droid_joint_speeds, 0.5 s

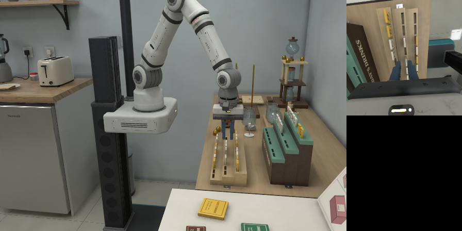R joints 36 30 116 1 33 -127, 442 -276 130, 1 0 -100, -100 0 -1, 18. Torso joints 541. Base. Camera 445 -1396 577, -18 93 -31, 98 18 -3

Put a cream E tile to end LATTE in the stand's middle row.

[0.14, 0.25, 0.15, 0.01, -0.41, -0.15, 0.84, 0.000, 0.000, 0.000, 0.000]
